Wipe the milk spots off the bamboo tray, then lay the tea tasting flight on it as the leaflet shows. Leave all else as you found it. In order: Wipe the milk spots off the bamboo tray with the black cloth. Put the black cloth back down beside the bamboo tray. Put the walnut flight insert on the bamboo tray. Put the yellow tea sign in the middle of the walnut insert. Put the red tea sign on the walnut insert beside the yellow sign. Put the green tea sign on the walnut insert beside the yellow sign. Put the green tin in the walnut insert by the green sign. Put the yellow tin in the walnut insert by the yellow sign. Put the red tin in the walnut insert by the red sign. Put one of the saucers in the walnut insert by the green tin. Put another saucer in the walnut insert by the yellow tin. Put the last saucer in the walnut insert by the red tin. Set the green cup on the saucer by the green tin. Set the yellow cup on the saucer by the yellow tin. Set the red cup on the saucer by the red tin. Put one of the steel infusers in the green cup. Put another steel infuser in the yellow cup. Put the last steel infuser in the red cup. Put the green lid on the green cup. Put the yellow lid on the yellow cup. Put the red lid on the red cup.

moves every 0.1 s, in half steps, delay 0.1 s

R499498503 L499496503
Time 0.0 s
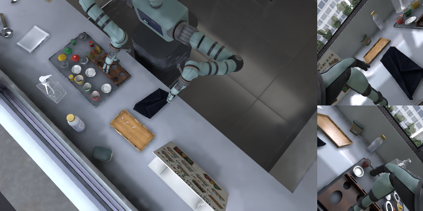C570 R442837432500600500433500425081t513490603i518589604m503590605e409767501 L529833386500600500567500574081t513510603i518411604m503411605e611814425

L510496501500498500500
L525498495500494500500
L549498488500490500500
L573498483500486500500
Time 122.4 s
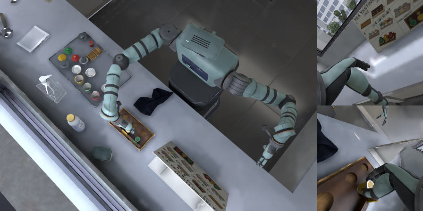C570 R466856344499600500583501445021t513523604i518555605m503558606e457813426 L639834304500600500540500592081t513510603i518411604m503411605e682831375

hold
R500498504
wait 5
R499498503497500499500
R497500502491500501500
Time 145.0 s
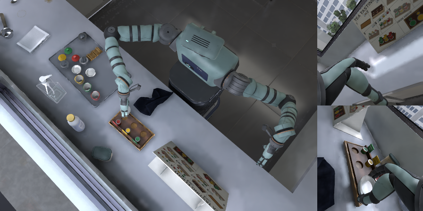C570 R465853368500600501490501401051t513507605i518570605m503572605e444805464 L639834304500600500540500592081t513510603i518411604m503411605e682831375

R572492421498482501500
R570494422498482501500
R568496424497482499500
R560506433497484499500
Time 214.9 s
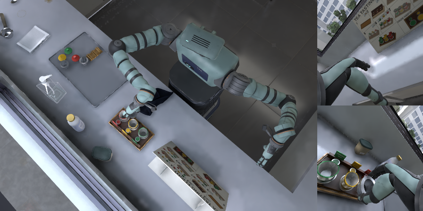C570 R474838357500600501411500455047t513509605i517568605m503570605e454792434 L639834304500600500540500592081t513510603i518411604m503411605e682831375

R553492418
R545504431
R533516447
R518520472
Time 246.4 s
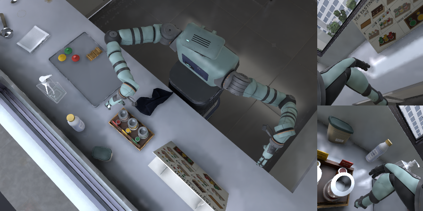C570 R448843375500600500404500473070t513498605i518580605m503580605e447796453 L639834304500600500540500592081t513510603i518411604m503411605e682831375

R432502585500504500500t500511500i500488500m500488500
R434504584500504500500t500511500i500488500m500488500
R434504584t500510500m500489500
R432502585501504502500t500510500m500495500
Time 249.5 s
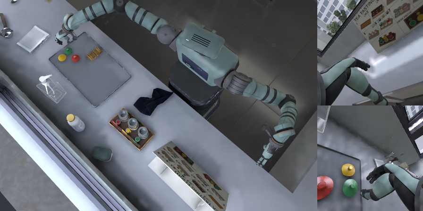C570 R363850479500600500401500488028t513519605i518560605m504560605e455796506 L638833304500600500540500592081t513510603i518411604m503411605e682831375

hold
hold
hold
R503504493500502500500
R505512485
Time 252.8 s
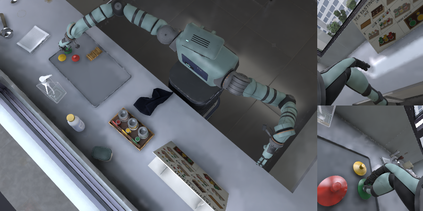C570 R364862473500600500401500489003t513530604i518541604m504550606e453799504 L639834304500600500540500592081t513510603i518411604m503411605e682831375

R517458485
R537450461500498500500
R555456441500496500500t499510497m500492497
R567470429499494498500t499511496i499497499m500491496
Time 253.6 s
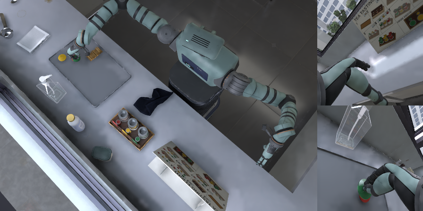C570 R383851453499600500401499484002t513532604i517541604m503550606e458792508 L639834304500600500540500592081t513510603i518411604m503411605e682831375

R575486419499492498500
R573486420500494500500
R573488420502494499500
R573486420501494497500
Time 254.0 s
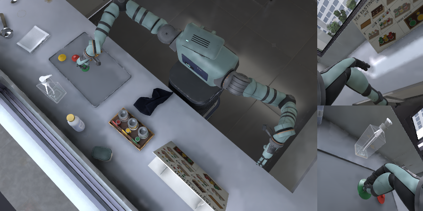C570 R399848435499600500402499479001t513531604i517541604m503550606e456792506 L639834304500600500540500592081t513510603i518411604m503411605e682831375

R573486420499494498500e478506460
R572488421499494498500e476504449
R573486420499494498500t498511496m501490496
R573486420500492500500
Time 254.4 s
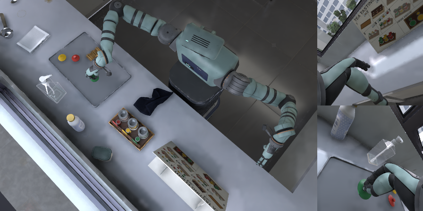C570 R416846415500600500403500475001t513531604i517541604m503550606e451794497 L639834304500600500540500592081t513510603i518411604m503411605e682831375

R572486421500492500500
R573486423499494498500
R573488423499494498500
R572488421500494500500t499512496i500498499m500489495
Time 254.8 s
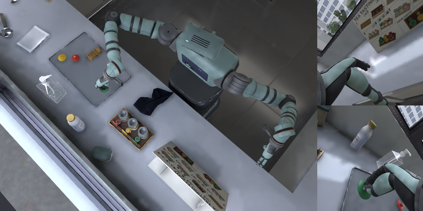C570 R430844400500600500404500470001t513531604i517541604m504550606e446796482 L639834304500600500540500592081t513510603i518411604m503411605e682831375

R573486420500494500500
R573486423500494500500
R573486423499494498500
R573486423499494498500i500495498m501491495
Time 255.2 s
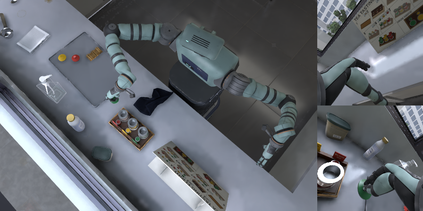C570 R448841379500600500406500466001t513531604i517541604m503550606e446795462 L639834304500600500540500592081t513510603i518411604m503411605e682831375

R573486423498494501500
R573486423498492501500
R571486424
R571486424497494499500
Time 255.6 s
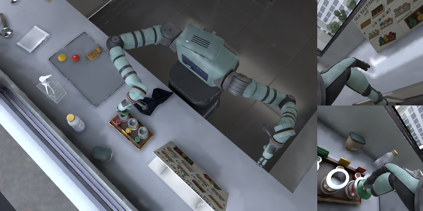C570 R464839362500600501408500461001t513531604i517539604m504550606e451793441 L639834304500600500540500592081t513510603i518411604m503411605e682831375

R571486424497492499500
R571488424497492499500
R565496430
R555506443498496501500
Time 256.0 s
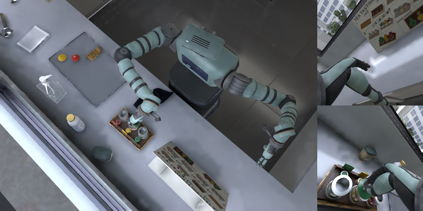C570 R480837344500600500410500457001t513531604i517539604m504550606e462791422 L639834304500600500540500592081t513510603i518411604m503411605e682831375

R537516461498496501500
R517520482
R503518498
hold
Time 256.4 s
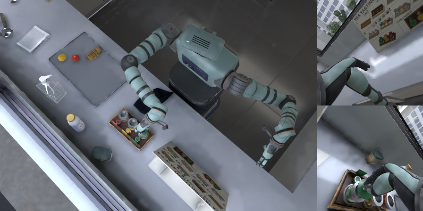C570 R487841337500600500410500456001t513531604i517539604m504550606e470793413 L639834304500600500540500592081t513510603i518411604m503411605e682831375

hold
hold
hold
hold
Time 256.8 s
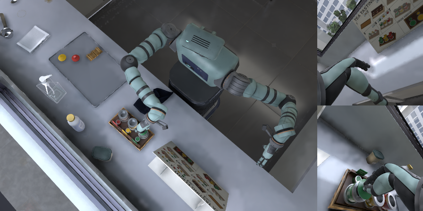C570 R487842337500600500410500455001t513531604i517539604m504550606e470794413 L639834304500600500540500592081t513510603i518411604m503411605e682831375

hold
hold
hold
R499496505
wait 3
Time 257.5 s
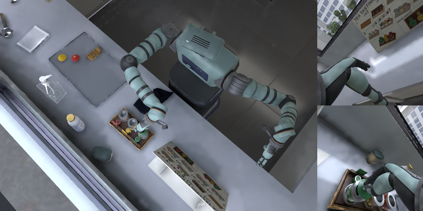C570 R487842337500600500410500456001t513531604i517539604m504550606e470794413 L639834304500600500540500592081t513510603i518411604m503411605e682831375

R499500503
R500504504
R500506504
R500506504
R502506503
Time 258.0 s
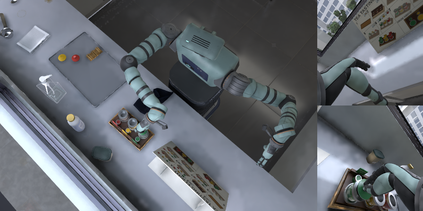C570 R487843337500600500410500456001t513531604i517539604m504550606e469795413 L639834304500600500540500592081t513510603i518411604m503411605e682831375

R501508502
R499508503
R499508503t500511496m500490495
hold
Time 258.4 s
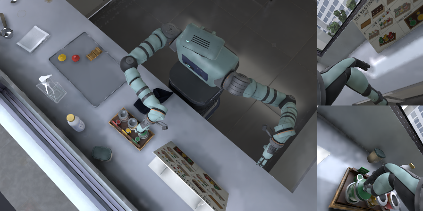C570 R487845337500600500410500455001t513531604i517539604m504550606e469796413 L639834304500600500540500592081t513510603i518411604m503411605e682831375

hold
hold
Rt500507498i500498499m501495498
R500498504t500501500i500499500m500499500
R500496504t500499500i500501500m500501500
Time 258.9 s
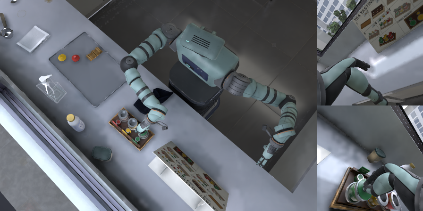C570 R487846337500600500410500455001t513530605i517539603m503549605e469797413 L639834304500600500540500592081t513510603i518411604m503411605e682831375

R499494503t500499500i500502500m500502500
R499484503t500498500i500503500m500502500
R500470504t500498500i500503500m500503500
R497464507t500493500i500513501m500508500
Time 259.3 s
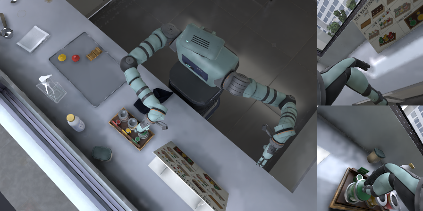C570 R487844337500600500410500456006t513528605i517541604m503552605e469796413 L639834304500600500540500592081t513510603i518411604m503411605e682831375

R491464512t500490500i500516502m500511500
R474476530500504500500i500516502m500507500
R453488550500508500500i500510501
R436498564502510499500e452502555
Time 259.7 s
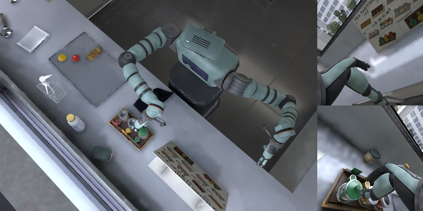C570 R484838340500600499410500457026t513520605i517556605m503561605e467792416 L639834304500600500540500592081t513510603i518411604m503411605e682831375

R427502572502512499500t500500499i500501500m501498500e450506563
R425504576500512500500t500501500e450506572
R426504578500512500500
R426506578502512499500
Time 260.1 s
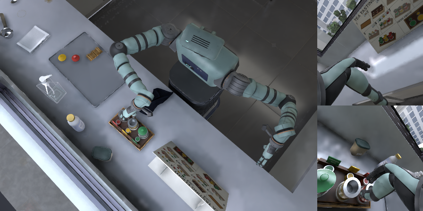C570 R467839357500600499406500465028t513519604i517560606m504560605e456792431 L639834304500600500540500592081t513510603i518411604m503411605e682831375

R425506576502512499500
R425506576502512499500
R425504576501512502500
R425504576501512502500
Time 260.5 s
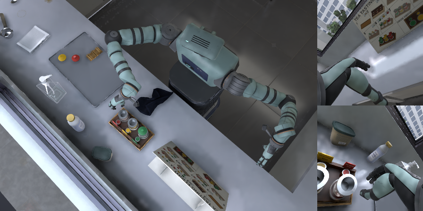C570 R450841373501600499404500473028t513519605i517560606m504559605e448793449 L639834304500600500540500592081t513510603i518411604m503411605e682831375

R425504576500512500500
R426506578502512499500
R426506578503512501500
R426504575500512500500
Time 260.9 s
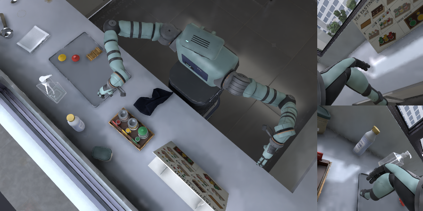C570 R436843388501600500402500481028t513519605i517560606m504559605e446794467 L639834304500600500540500592081t513510603i518411604m503411605e682831375

R426504575500512500500
R425504576501512502500
R426504575501512502500
R426506575500512500500
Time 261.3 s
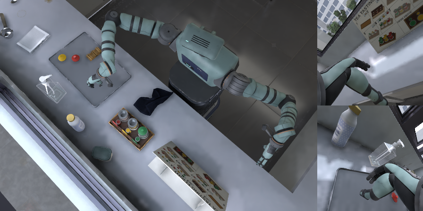C570 R417844406500600500400500491028t513519605i517560606m504559605e447795482 L639834304500600500540500592081t513510603i518411604m503411605e682831375

R426506575500512500500
R427504577500512500500
R427504577501510502500
R428504574501510502500
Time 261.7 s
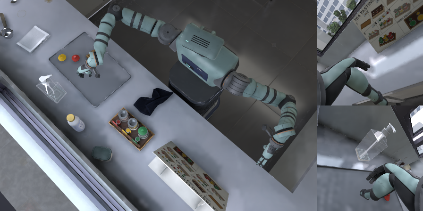C570 R401846422501600500400501499028t513519605i517560606m504559605e449795492 L639834304500600500540500592081t513510603i518411604m503411605e682831375

R428504574498512501500
R426504575498512501500
R426504575501512502500
R428504574501512502500
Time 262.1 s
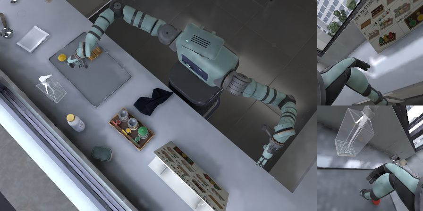C570 R384848439501600500400501508028t513519605i517560606m504559605e451795497 L639834304500600500540500592081t513510603i518411604m503411605e682831375

R428506574501512502500
R428506574501512502500
R429504571501512502500
R436502564499510503500
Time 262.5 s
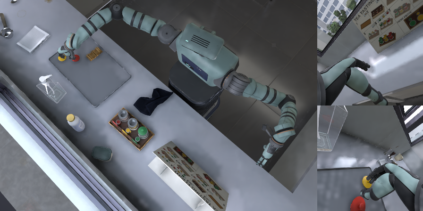C570 R368849455501600500401501517028t513519605i517560606m504559605e450798497 L639834304500600500540500592081t513510603i518411604m503411605e682831375

R449504552499508503500e489510474
R465502535501506502500e488512472
R478498522501504502500e492508479
R490498511e494506487
